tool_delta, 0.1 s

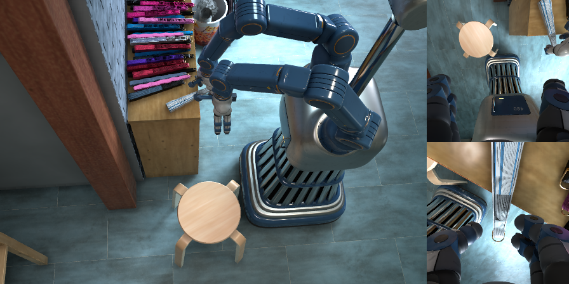R 40 1627 949, 0 100 0, -51 0 86, 40, tips 0 -32 116, 15 31 118, -15 30 118. L 78 1332 689, 0 100 0, -8 0 100, 115, tips 0 72 116, 15 -71 117, -15 -71 117. Camera 2392, 4 92 40, 100 -4 0

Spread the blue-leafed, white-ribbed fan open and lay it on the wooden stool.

R496502514500500501490t500505500i500494500m500494500 L500500500
